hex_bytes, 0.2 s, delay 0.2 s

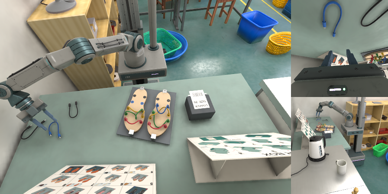R -519 610 286, 49 79 -38, 61 0 79, 44. Camera 1516, -6 82 57, 100 8 0

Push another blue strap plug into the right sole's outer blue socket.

8697EE8A188676D87C992
